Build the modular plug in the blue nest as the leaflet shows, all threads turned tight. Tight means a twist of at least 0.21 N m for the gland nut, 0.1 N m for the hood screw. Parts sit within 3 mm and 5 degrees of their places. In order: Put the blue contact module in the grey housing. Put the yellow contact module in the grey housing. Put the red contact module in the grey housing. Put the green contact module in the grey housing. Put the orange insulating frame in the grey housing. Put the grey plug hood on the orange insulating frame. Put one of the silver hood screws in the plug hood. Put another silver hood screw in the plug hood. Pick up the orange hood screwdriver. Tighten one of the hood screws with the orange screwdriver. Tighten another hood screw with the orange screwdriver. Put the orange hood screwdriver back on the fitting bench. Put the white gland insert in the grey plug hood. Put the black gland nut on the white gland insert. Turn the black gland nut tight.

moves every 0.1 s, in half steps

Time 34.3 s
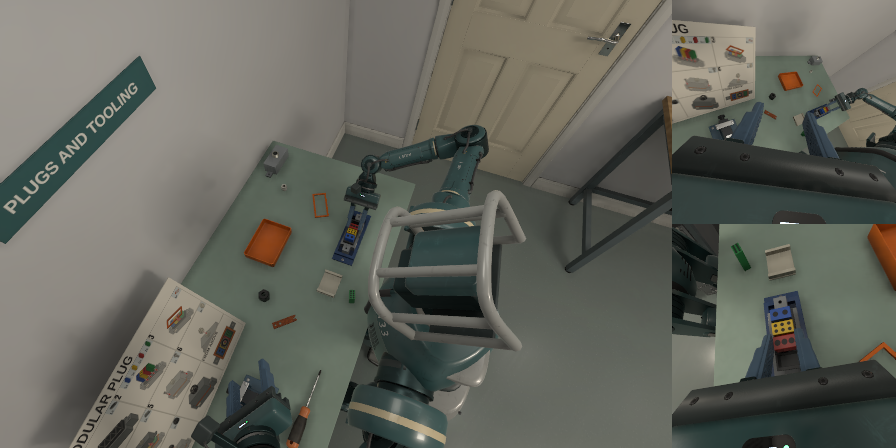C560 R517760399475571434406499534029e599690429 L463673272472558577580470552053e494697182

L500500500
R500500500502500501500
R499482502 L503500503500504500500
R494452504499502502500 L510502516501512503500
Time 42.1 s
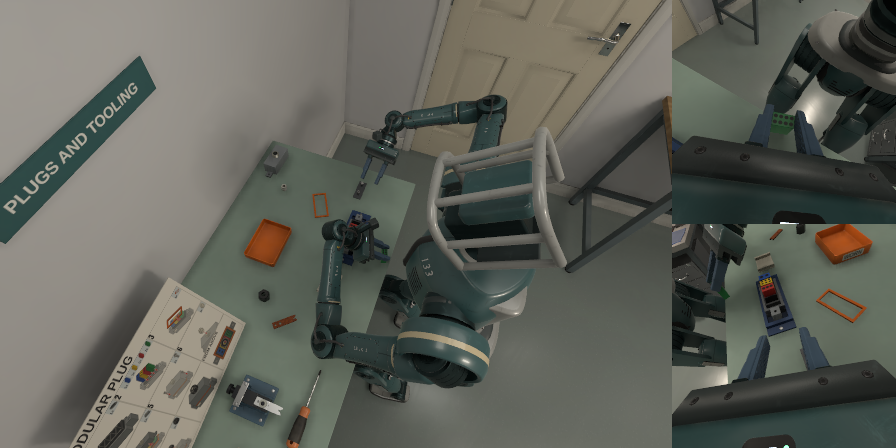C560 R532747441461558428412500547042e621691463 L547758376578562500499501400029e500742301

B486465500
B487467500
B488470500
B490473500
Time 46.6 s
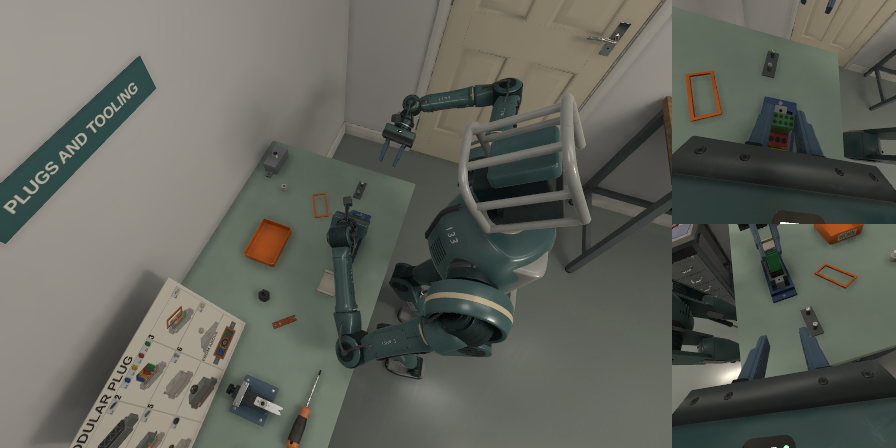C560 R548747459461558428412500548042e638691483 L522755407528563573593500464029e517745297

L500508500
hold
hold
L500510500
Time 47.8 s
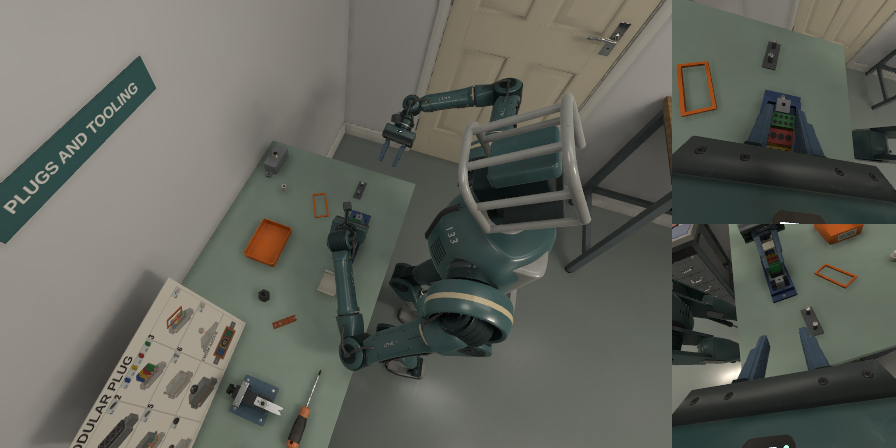C560 R548747459461558428412500548042e638691483 L522762407528563573593500464035e519747296

L500500500500500500540
L500500500500500500533
hold
hold
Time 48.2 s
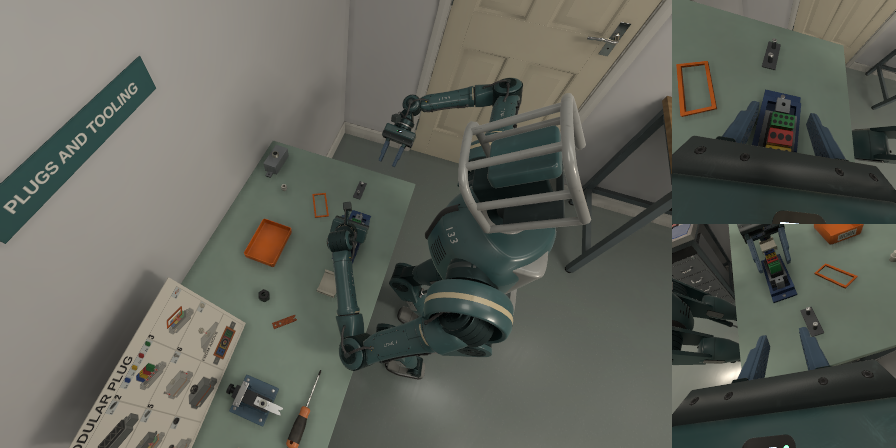C560 R548747459461558428412500548042e638691483 L522762407528563573593500464071e519747296

hold
hold
L500496500
L500474500
L495452503500498500500
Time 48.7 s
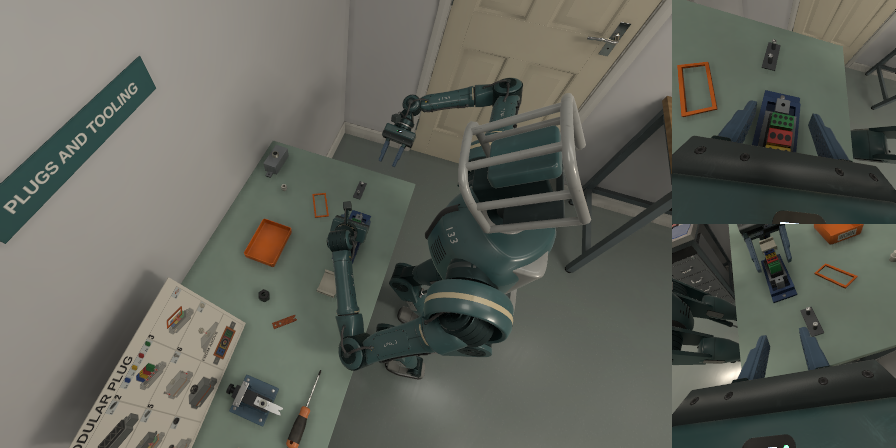C560 R548747459461558428412500548042e638691483 L522760407528563573593500464072e518746296

L472450520503488499500
L450464538504478499500
L434482548504470499500e498500539
L426492551506466500500
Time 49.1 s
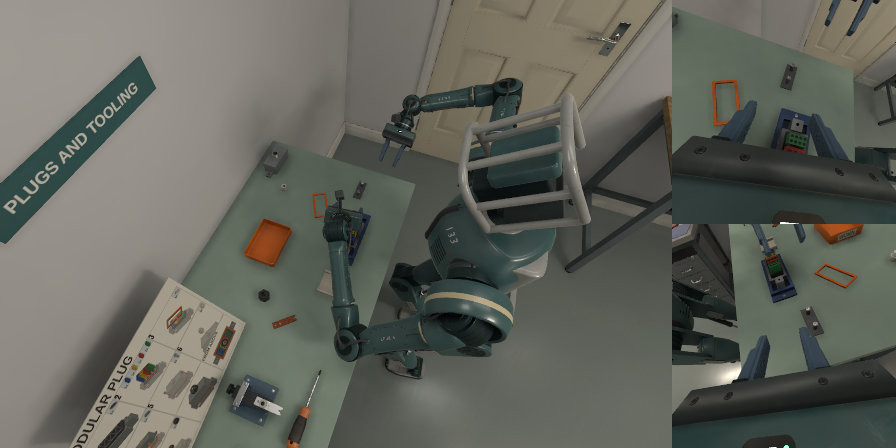C560 R548748459461558428412500548042e638691483 L512752414518561577598500478072e516744302

L424498551506466502500
L424500551506466502500
L425510549506466500500
L431524544504468499500
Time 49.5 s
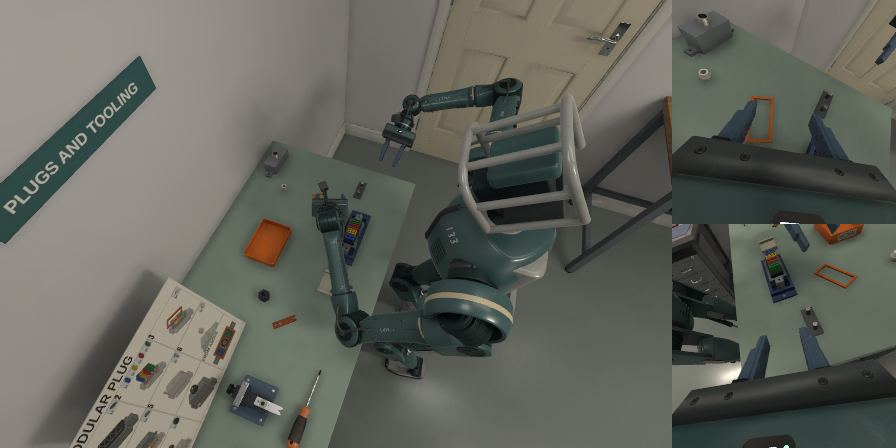C560 R548747459461558428412500548042e638691483 L496752425498558582600500502072e516744311

L453552529502478501500
L477576513501490503500
L492576504
L497556501
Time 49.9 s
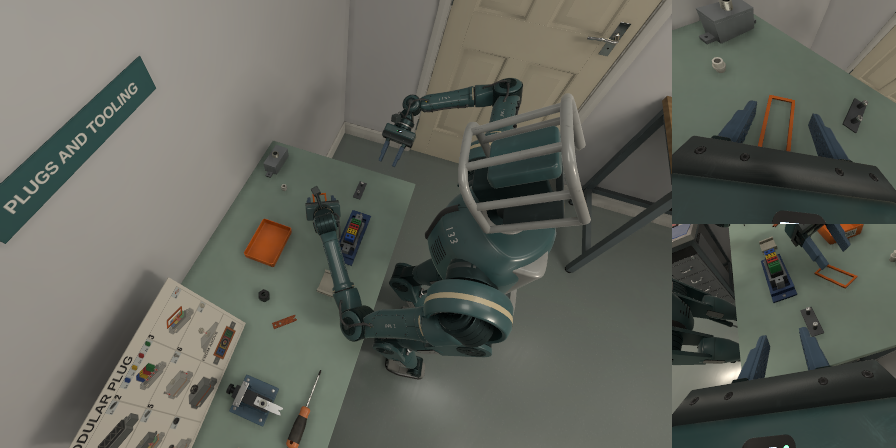C560 R548747459461558428412500548042e638691483 L490766429490557582599501512072e520747314

L500528500
L501510498
hold
hold
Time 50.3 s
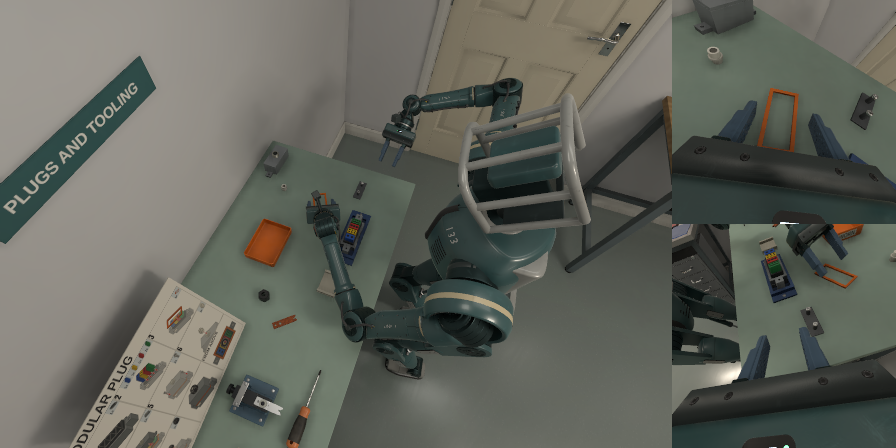C560 R548747459461558428412500548042e638691483 L490769429490557582599501512072e521748314

L498510506501498498500
L496522511
L498526512
L499520510
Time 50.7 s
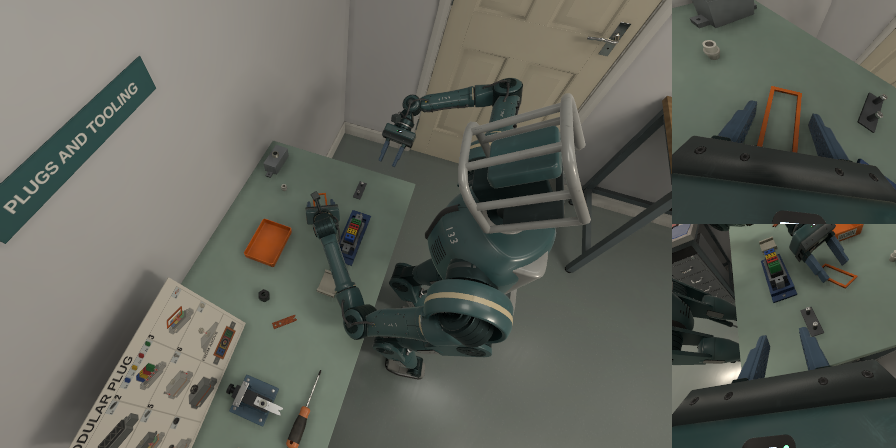C560 R548747459461558428412500548042e638691483 L490774431489557582599500513072e522748316

L500512506
hold
hold
L500502500498500499495
hold
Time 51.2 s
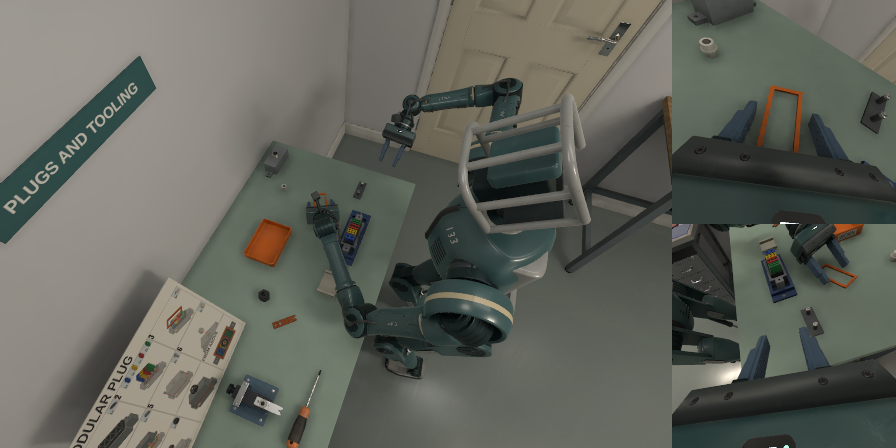C560 R548747459461558428412500548042e638691483 L490774432489557581599500513068e522748317

L500502500500500500495
L502502501501500498495
hold
L502502501500500500495
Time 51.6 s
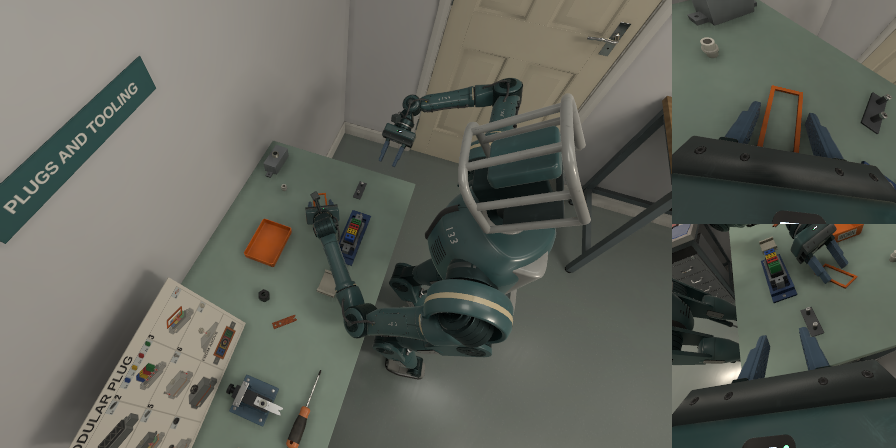C560 R548747459461558428412500548042e638691483 L489774432489557581599500513059e522748317

L502502501500500500500
L502502501501500498495
hold
L502502501498500499495
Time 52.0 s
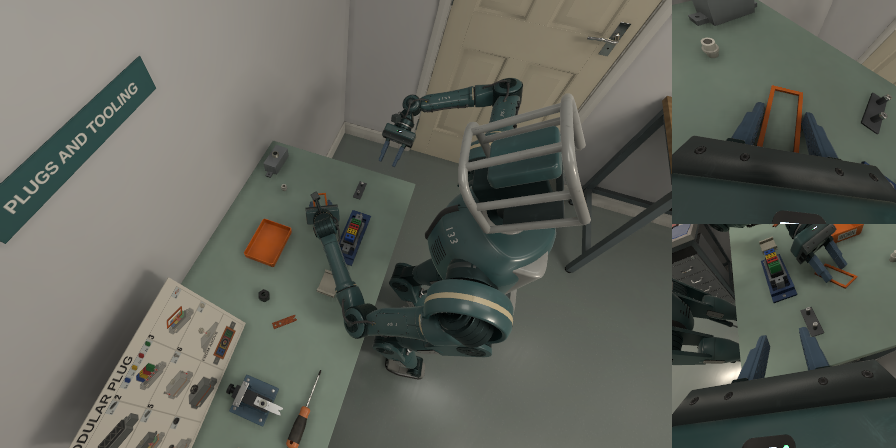C560 R548747459461558428412500548042e638691483 L489774432489557582599500514051e522748317

hold
L502502501500500500495
hold
L500502500500500500495
L498496499
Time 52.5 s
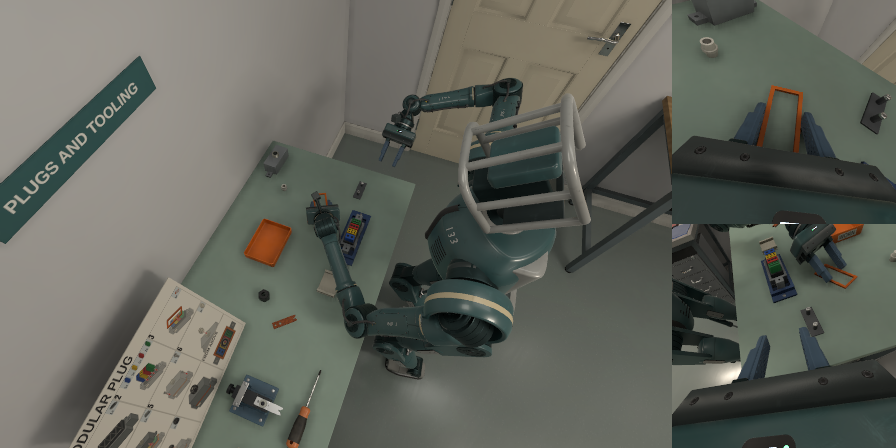C560 R548747459461558428412500548042e638691483 L490774432489557582599500514050e522748317

L500474500
L500444500500502500504
L503418499
L506408494500504500500
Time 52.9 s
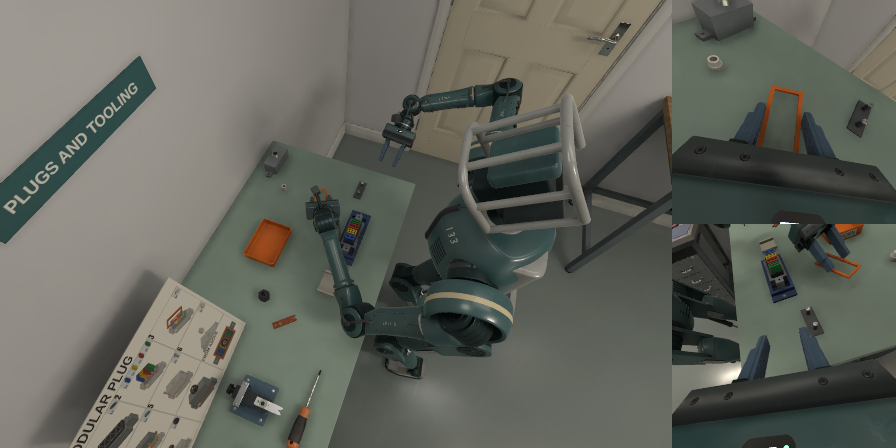C560 R548747459461558428412500548042e638691483 L490764432490557581599500513050e519746317

L526420473500512500500
L546442450500522500500
L561470432500530500500e495506437
L569490424501534498500
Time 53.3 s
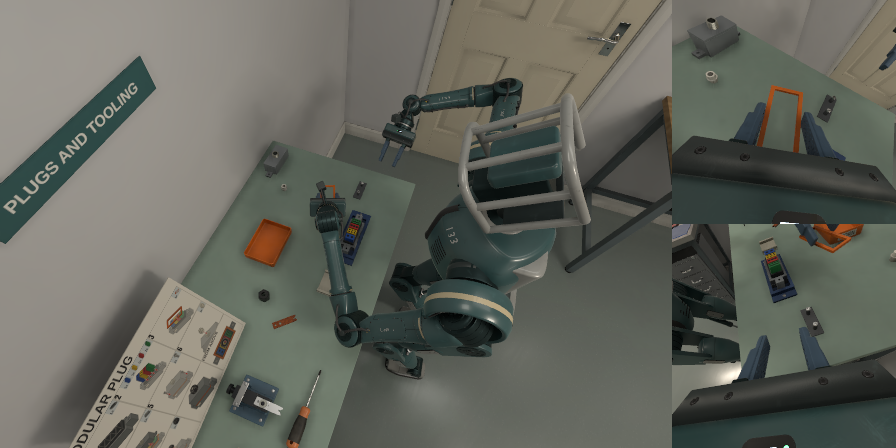C560 R548747459461558428412500548042e638691483 L498751422501557582600500499050e516744308

L573500421501536498500
L573502419500536500500
L570506422500534500500
L564512428501532498500
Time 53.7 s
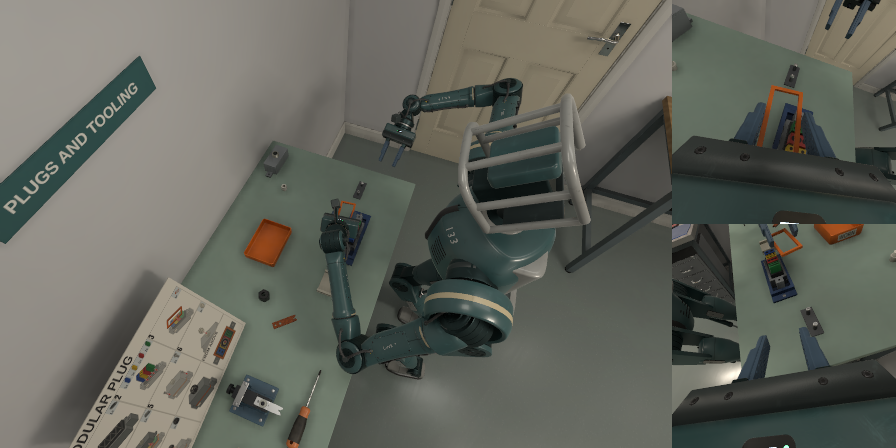C560 R548747459461558428412500548042e638691483 L513751405521557580597501475050e517745292

L540526454501522498500
L516538482
L505530497
hold
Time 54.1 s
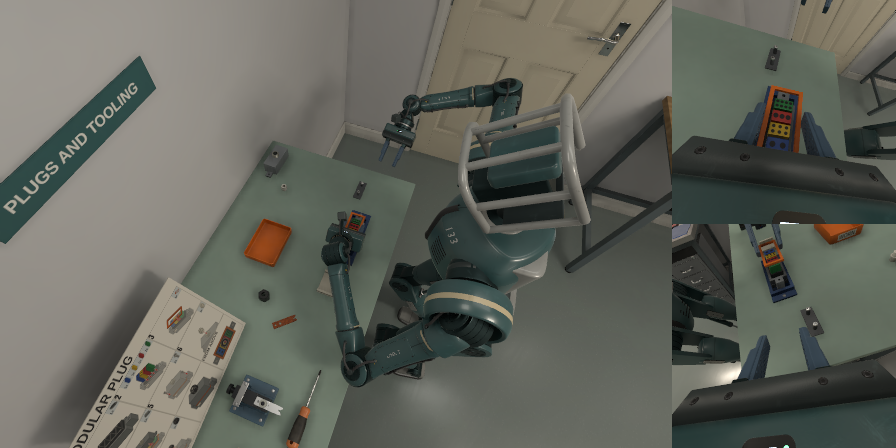C560 R548747459461558428412500548042e638691483 L518756399529556577594500465050e520747287

hold
L498500499
L498502499
L498516499
L498532499499500502500
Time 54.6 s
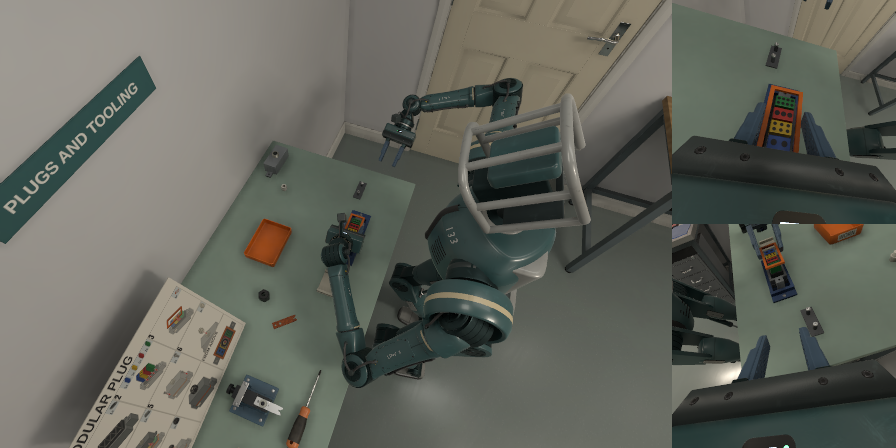C560 R548747459461558428412500548042e638691483 L518759399529556577594500465050e521747286

L500534500
L500528500
L500524500
L500520500
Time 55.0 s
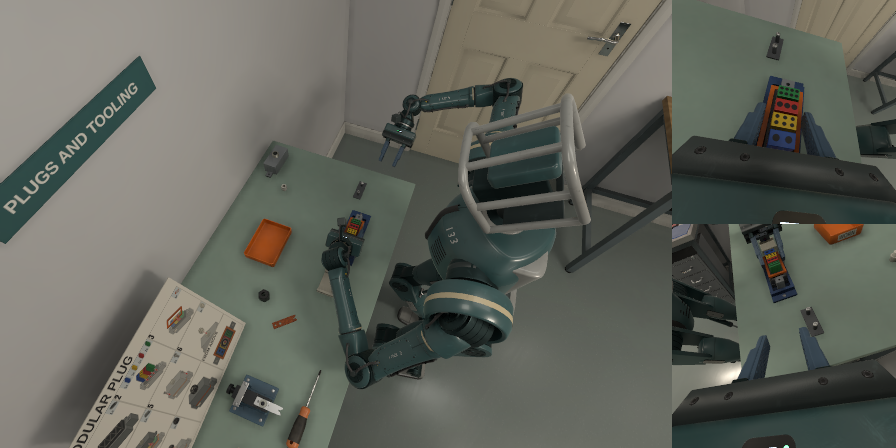C560 R548747459461558428412500548042e638691483 L518765399528557577594501465050e523748286

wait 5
L499500497
hold
hold
R500500500500500500506 L499500497498500499513
